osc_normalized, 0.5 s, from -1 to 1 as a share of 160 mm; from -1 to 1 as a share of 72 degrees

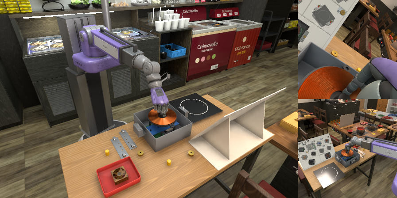R 705 -60 120, 0 1 -100, 91 -42 0, 5, tips 16 29 122, 16 64 123, 7 33 70, -8 29 64, -17 31 56. Base. Camera 1161 -621 668, -59 60 -54, 71 70 0

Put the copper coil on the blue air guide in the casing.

[-0.002, 0.001, -0.048, 0.000, 0.000, 0.000, 1.00, 0.000, 0.000, 0.000, 0.000, 0.000, 0.000, 0.000, 0.000, 0.000, 0.000, 0.000, 0.000, 0.000, 0.000, 0.000, 0.000, 0.000, 0.000]
